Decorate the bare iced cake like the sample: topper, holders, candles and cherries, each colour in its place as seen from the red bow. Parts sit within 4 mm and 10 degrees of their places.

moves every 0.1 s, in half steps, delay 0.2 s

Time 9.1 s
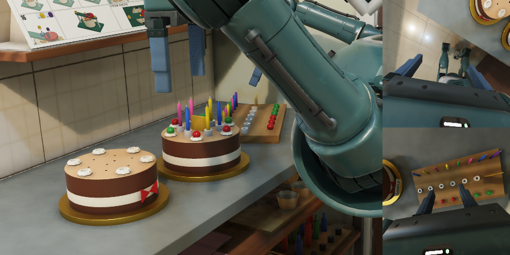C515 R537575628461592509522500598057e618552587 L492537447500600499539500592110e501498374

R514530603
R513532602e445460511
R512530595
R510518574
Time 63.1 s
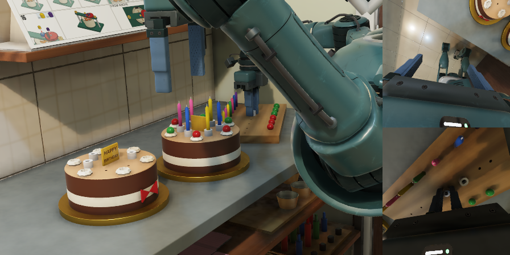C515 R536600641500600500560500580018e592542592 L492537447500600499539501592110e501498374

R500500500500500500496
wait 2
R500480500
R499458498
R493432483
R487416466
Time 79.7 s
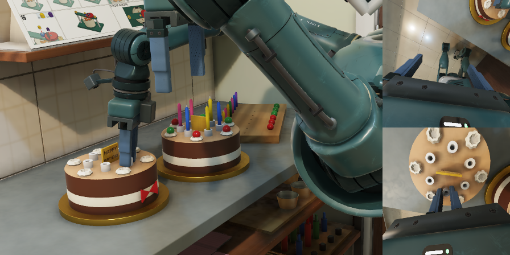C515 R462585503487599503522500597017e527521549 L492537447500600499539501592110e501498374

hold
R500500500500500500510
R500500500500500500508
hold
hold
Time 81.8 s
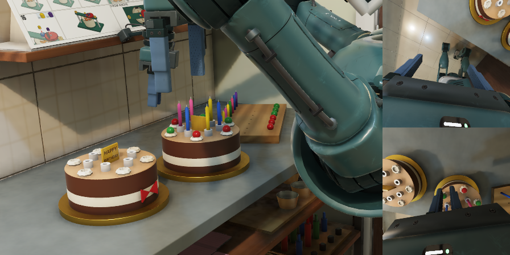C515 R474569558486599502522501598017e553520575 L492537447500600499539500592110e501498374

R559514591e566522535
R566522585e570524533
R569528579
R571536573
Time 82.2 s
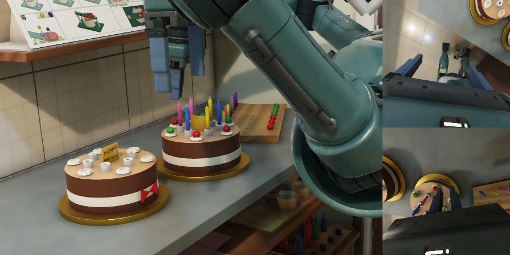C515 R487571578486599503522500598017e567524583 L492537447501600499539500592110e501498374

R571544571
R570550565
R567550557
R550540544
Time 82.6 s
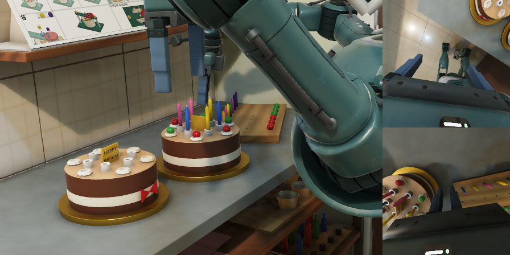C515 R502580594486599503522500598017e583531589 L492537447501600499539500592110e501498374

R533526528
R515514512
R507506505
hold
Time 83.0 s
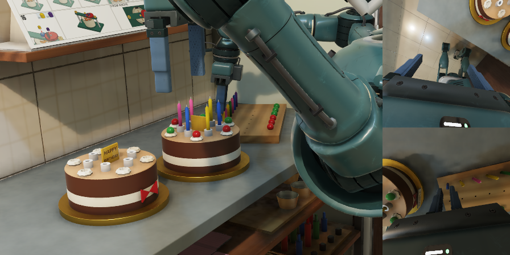C515 R512587602486599503522500598017e594538591 L492537447501600499539500592110e501498374

hold
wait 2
R498514501
R496528500e496498500
R496534500
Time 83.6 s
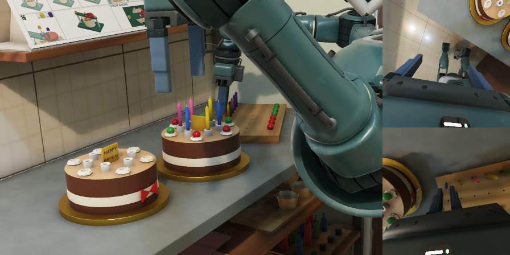C515 R513588603486599503522500598017e594539591 L492537447500600499539501592110e501498374

R496530500
R498520501
hold
hold
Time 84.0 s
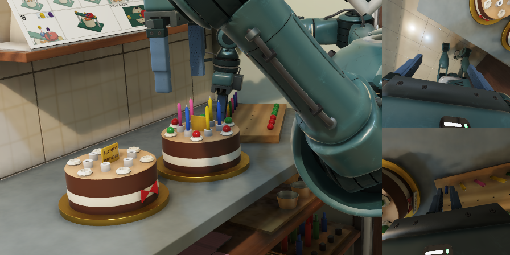C515 R512594603486599503522500598017e594539591 L492537447500600499539501592110e501498374

R500498500500500500497
R500500500
R498500501500500500497
hold
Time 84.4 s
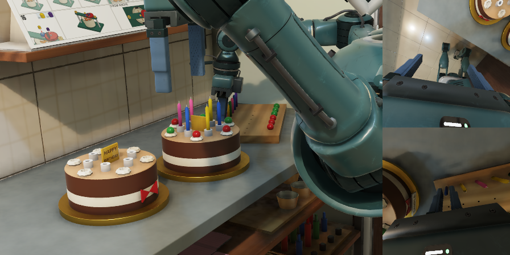C515 R512595603486599503522500598014e594540591 L492537447500600499539501592110e501498374

R500500500500500500497
hold
R500502500500500500497
hold
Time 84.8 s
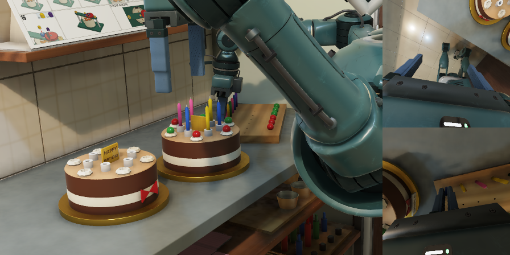C515 R512595603486599503522500598008e593539591 L492537447501600499539501592110e501498374

hold
hold
R500482500
R499460498
R489430488
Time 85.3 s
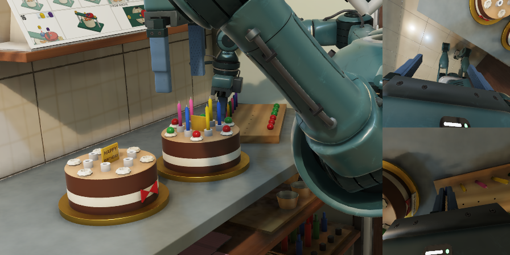C515 R512595603486599503522500598006e593539591 L492537447500600499539501592110e501498374

R478414475
R462414459e459456490
R450424445e450452486
R442438433e441458483
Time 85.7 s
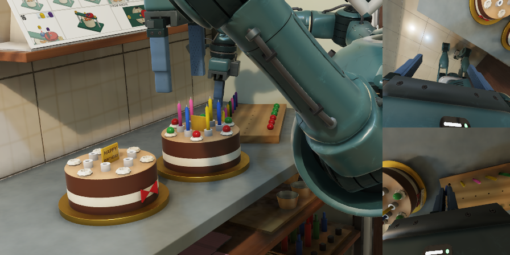C515 R509581600486599503522500598006e591536591 L492537447500600499539501592110e501498374

R437450427e437460479
R434462422e432462475
R432472418e430468471
R433482416e430472467
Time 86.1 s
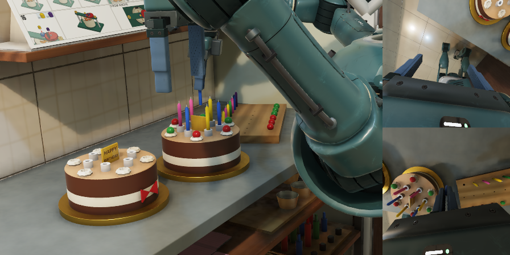C515 R497567587487599503522500598006e578526587 L492537447500600499539501592110e501498375

R433490416e430476462
R433496416e429482461
R434502413e429486456
R435506412e429490452
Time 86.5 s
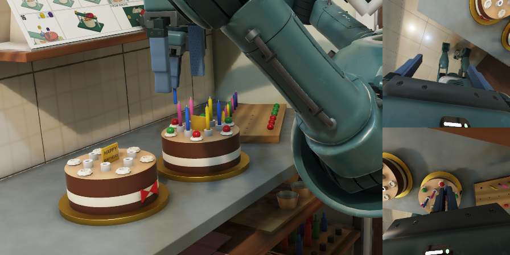C515 R482563569487599503522500597006e563519580 L492537447500600499539501592110e501498375

R437512411e432496448
R437514411e434498444
R437518411e433502438
R440518412
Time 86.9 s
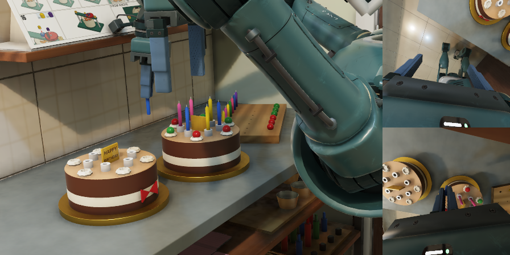C515 R468564550487599503522500597006e547517569 L492537447500600499539501592110e501498375

R440518412
R440514412
R444512416
R457508437e461512430
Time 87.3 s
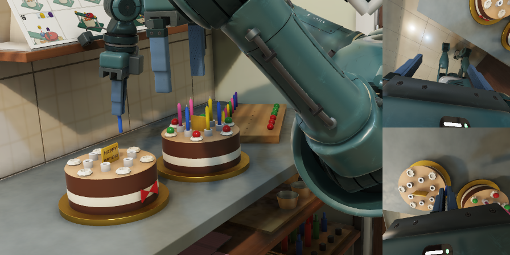C515 R454568530487599503522500597006e532519554 L492537447500600499539501592110e501498375

R473502458e478504450
R486500478
R494500492
hold
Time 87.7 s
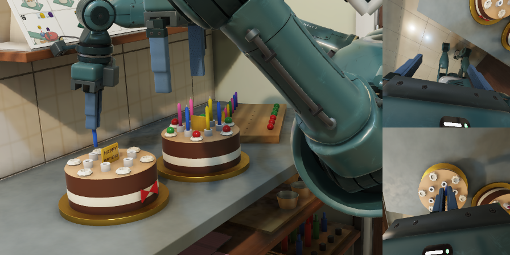C515 R445569516487599503522500597006e523522539 L492537447500600499539501592110e501498375

hold
hold
R499508503
R499514503
R501518502
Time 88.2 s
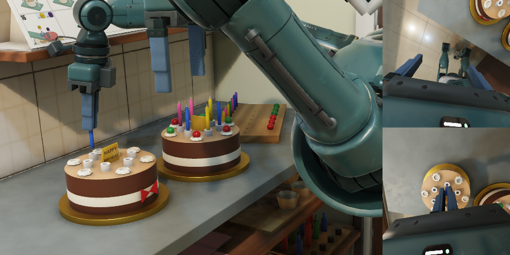C515 R444569515487599503522500598006e522522538 L492537447500600499539501592110e501498374

R500516500
R500514500
R500512500
R500508500
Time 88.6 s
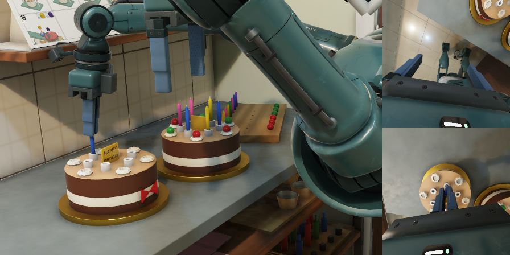C515 R444573515486599503522500598006e522523539 L492537447500600499539501592110e501498374

hold
hold
hold
R500500500500500500510
hold
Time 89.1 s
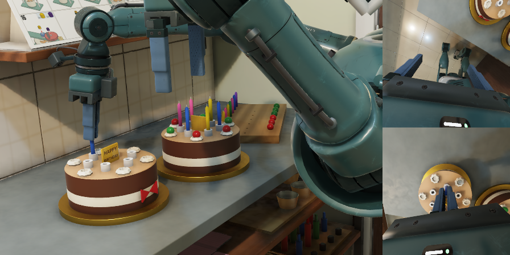C515 R444574515486599503522500598006e522524539 L492537447500600499539501592110e501498374

hold
hold
R500490500
R500472500
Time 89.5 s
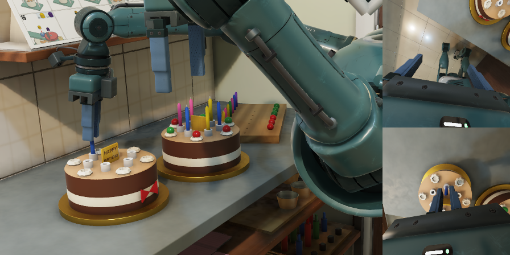C515 R444574515486599503522500598016e522524539 L492537447500600499539501592110e501498374

R511448503
R527430508
R548430522e540452538
R567446541e557454565
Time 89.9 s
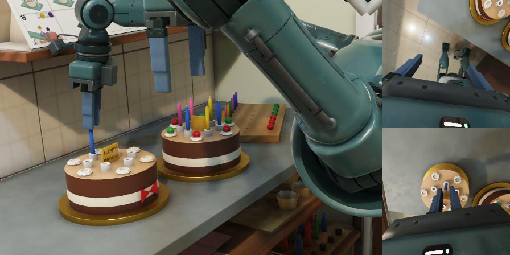C515 R445569515486599503522500597016e522522539 L492537447501600499539500592110e501498374

R578466558e566466583
R580482571e571480587
R575494578e574492583
R571500582e572502575
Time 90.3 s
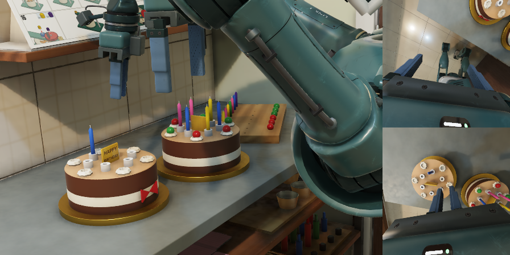C515 R460556525486599503522500598016e534513552 L492537447501600499539500592110e501498374

R567506589e573510570
R562508592e572516564
R559510591e570520556
R558514592e570522551
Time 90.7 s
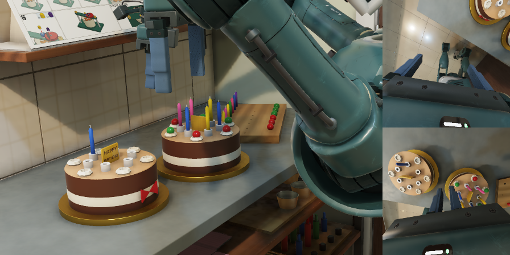C515 R476556544486599503522500598016e550513569 L492537447501600499539500592110e501498374

R554516594e567526546
R551518595e564528539
R551520595e561532533
R549522596e558532528
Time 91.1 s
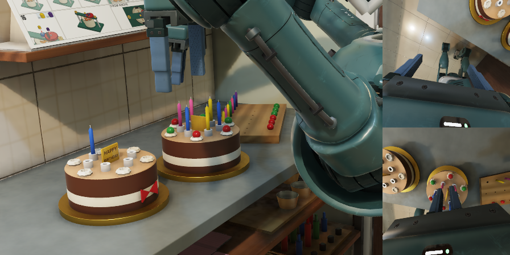C515 R488559564486599503522500598016e565517580 L492537447500600499539500592110e501498374

R546526596e553532524
R545528594e551532520
R543532595e545532517
R543536595e541534514
